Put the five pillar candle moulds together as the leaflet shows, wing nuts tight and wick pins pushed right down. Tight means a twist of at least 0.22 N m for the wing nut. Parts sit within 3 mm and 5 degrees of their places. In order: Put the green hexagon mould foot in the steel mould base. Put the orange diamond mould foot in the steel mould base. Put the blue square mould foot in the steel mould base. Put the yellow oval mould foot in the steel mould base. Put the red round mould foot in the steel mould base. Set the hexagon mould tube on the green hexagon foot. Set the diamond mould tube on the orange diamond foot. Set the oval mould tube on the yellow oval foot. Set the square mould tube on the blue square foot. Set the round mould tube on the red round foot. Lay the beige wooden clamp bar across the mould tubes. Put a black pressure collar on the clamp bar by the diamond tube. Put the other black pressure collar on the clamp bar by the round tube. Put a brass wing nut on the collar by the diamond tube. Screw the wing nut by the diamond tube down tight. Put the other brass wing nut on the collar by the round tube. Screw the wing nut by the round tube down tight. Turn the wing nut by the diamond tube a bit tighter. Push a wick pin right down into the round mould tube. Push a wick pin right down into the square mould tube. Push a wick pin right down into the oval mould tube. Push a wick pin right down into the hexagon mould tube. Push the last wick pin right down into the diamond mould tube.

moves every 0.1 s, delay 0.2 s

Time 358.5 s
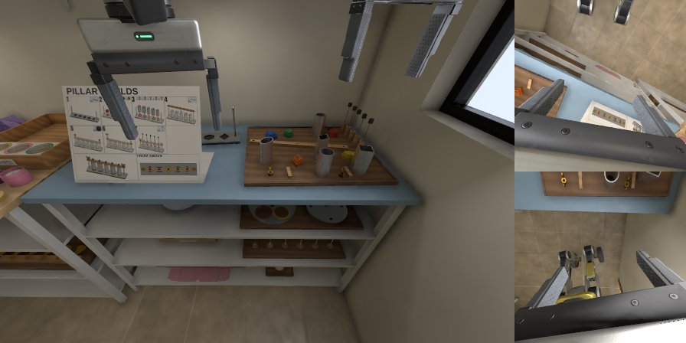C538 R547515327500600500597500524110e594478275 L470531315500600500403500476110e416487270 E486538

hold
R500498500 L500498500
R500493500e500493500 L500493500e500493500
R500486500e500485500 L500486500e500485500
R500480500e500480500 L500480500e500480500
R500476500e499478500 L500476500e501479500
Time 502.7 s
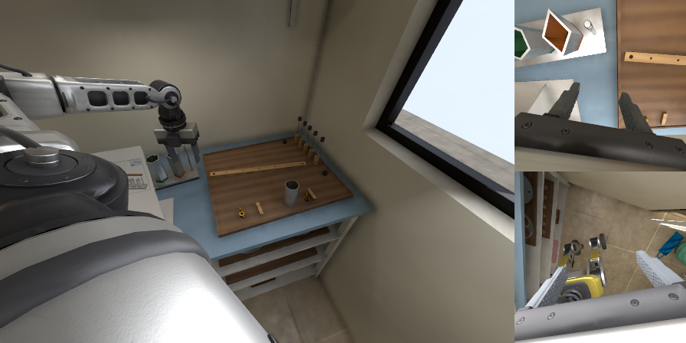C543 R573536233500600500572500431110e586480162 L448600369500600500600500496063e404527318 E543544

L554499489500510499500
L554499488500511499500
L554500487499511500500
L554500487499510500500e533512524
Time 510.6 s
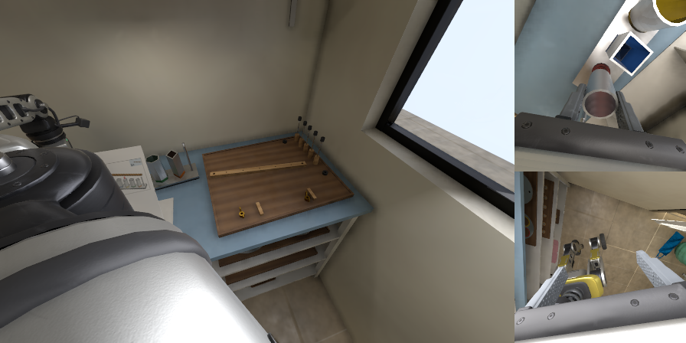C543 R573536233500600500572500431110e586480162 L360605360499600500571500429045e392531299 E543544

L500510500
L500508500
L500507500
L500507500
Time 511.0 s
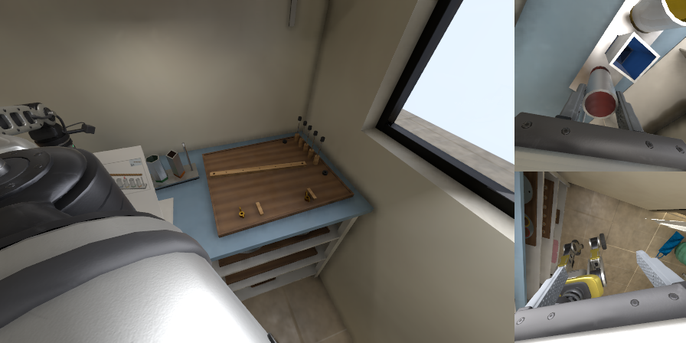C543 R573536233500600500572500431110e586480162 L360610360500600500571500429045e393533300 E543544

L500506500
hold
L500501500
hold
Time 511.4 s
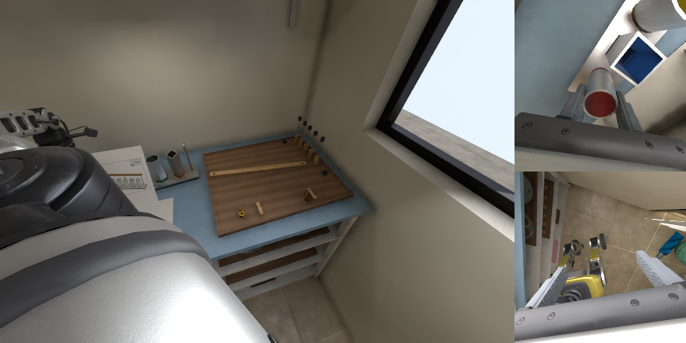C543 R573536233500600500572500431110e586480162 L360613360500600500571500429045e393534301 E543544

hold
L500500500
L500501500
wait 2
L500502500500501500510
L500502500500501500509
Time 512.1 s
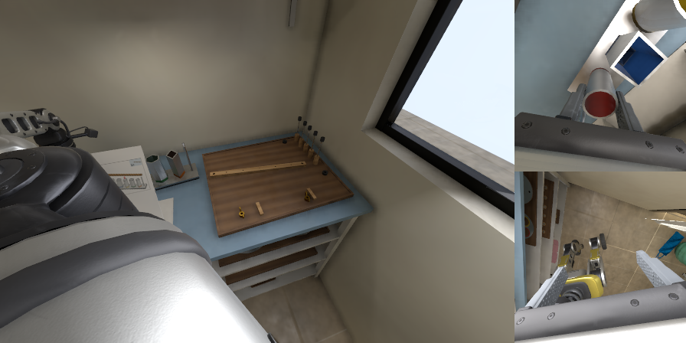C543 R573536233500600500572500431110e586480162 L360613361500600500571500429045e393534301 E543544

hold
hold
L500498500
L500488500
L501476500
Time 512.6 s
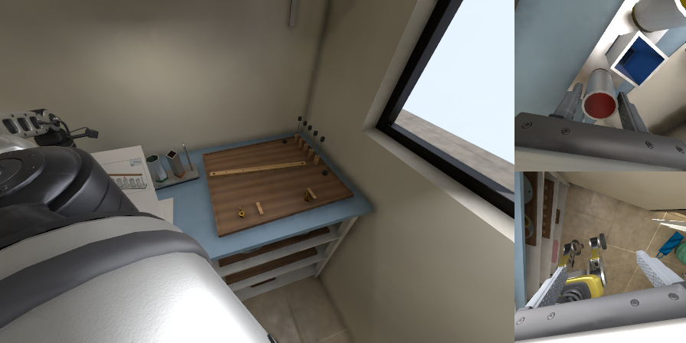C543 R573536233500600500572500431110e586480162 L360614361500600500570500429054e393534301 E543544

L505467500
L511464502500501500486
L525473506500503500500e497487488
L539485509500504500500e497494491
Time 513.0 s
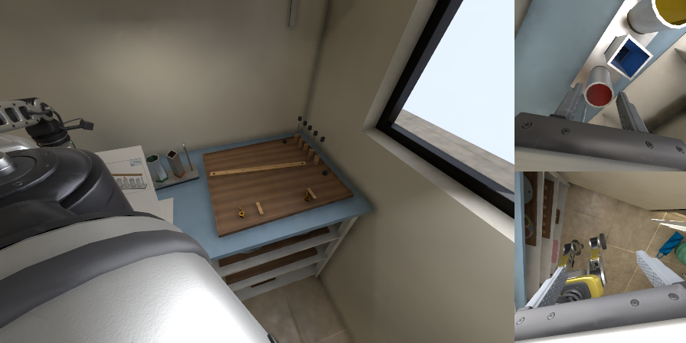C543 R573536233500600500572500431110e586480162 L362602361499600500570501429041e392527297 E543544

L547493511500505500500
L551497511500506500500
L553499512500506499500
L553499512500506499500
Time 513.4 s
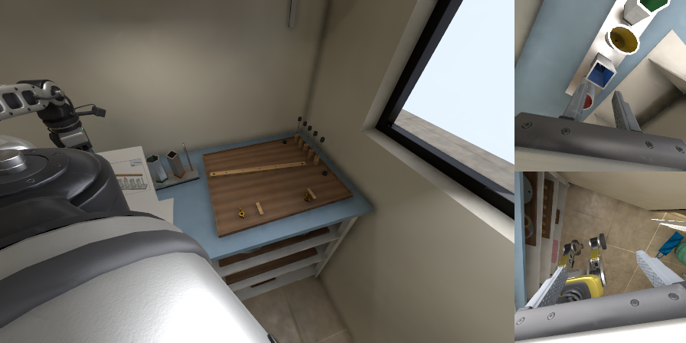C543 R573536233500600500572500431110e586480162 L379596364499600501565501424040e391525295 E543544

L552500512500507500500
L552500512500507500500e506504516
L552501512500507499500e508506520
L552503512500507499500e509506520
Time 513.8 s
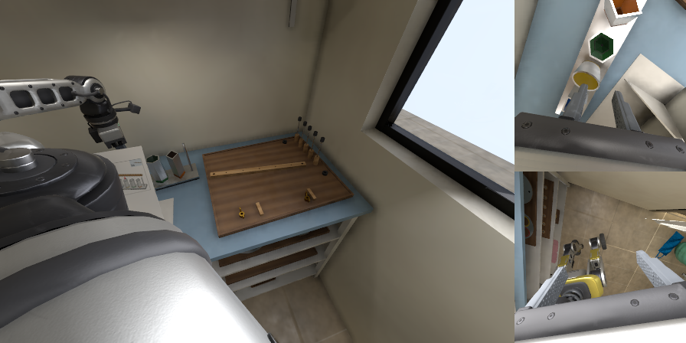C543 R573536233500600500572500431110e586480162 L402596369499600501557501418040e393525300 E543544

L552505511499507500500
L552505511500507500500
L552507511500507499500
L552508512500507499500
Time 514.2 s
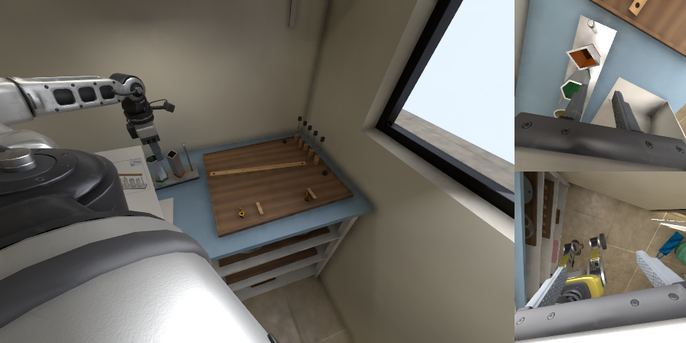C543 R573536233500600500572500431110e586480162 L425597374499600500548501412040e399527311 E543544

L551509512500507500500
L550510512500507500500
L550512511500507500500
L551513511500507500500
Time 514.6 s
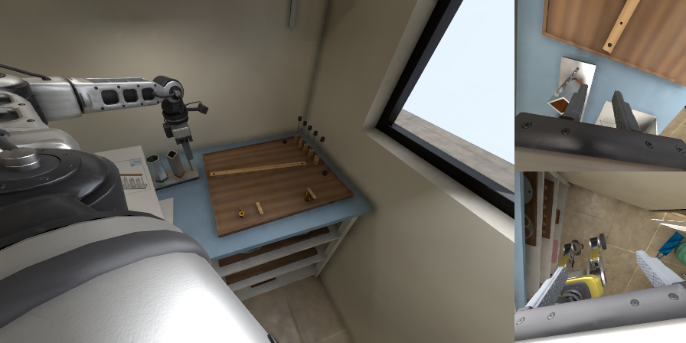C543 R573536233500600500572500431110e586480162 L448601379500600500539500408040e408531323 E543544

L550514511500507500500
L550516512500507499500e536511524
L550516511501506499500e539510523
L550515511501506500500e541510520
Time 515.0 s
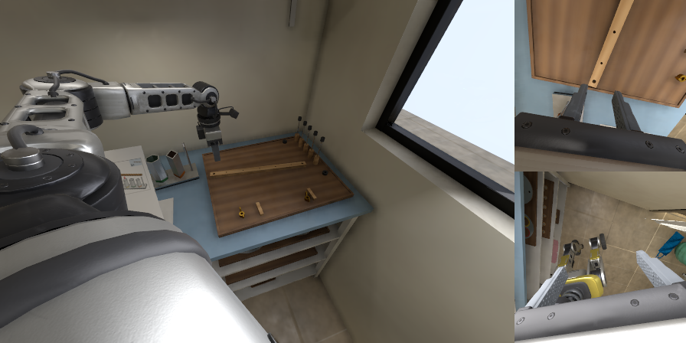C543 R573536233500600500572500431110e586480162 L470607384500600500529500404040e423536335 E543544

L549516511500506500500
L548516511500506500500
L542515510501505500500
L533514508501503500500
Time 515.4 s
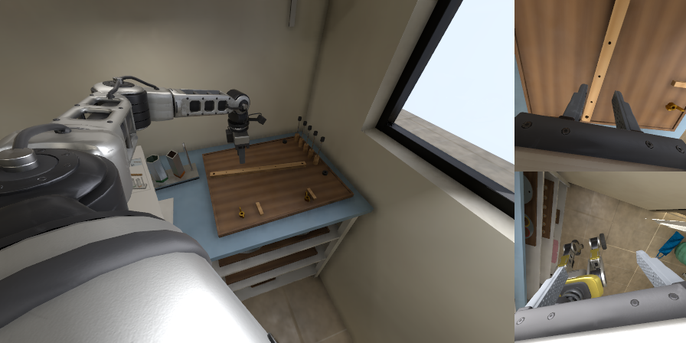C543 R573536233500600500572500431110e586480162 L492614388500600499520500402040e443542342 E543544

L518515504
L507515502500501499500
L501510501
hold
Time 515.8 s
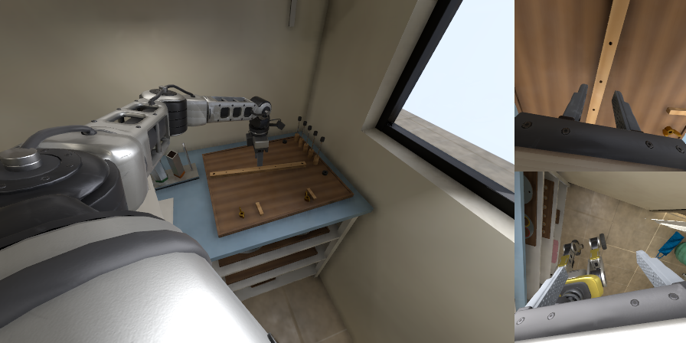C543 R573536233500600500572500431110e586480162 L503621391500600500516500401040e454546343 E543544

hold
hold
L500510500
L500520500
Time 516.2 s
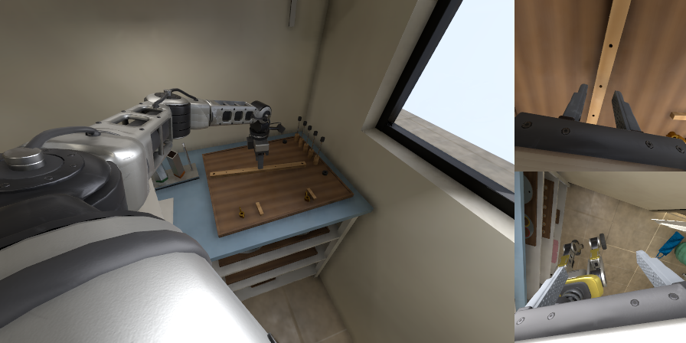C543 R573536233500600500572500431110e586480162 L504622391500600500515500401040e454546343 E543544

L500521499
L500516499
L500509500501499500500
hold
